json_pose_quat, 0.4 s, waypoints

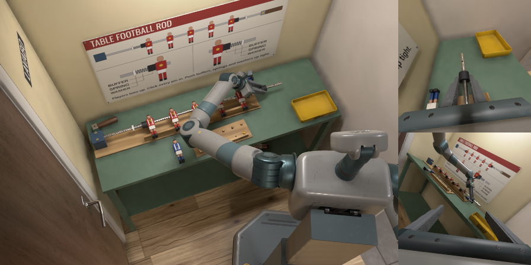R 345 -101 114, 60 79 -12, 73 -48 48, 128. L 695 221 67, 31 -68 -67, -91 -42 0, 30. Base. Camera -482 413 1791, 46 5 -89, 10 -100 -1
{"right": {"position": [0.345, -0.101, 0.114], "rotation": [0.139, -0.566, -0.489, -0.649], "gripper": 0.128}, "left": {"position": [0.695, 0.221, 0.067], "rotation": [0.220, 0.770, -0.492, 0.342], "gripper": 0.030}, "base": [0.000, 0.000, 0.000]}

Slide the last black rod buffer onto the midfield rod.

{"right": {"position": [0.345, -0.102, 0.113]}, "left": {"gripper": 0.040}}
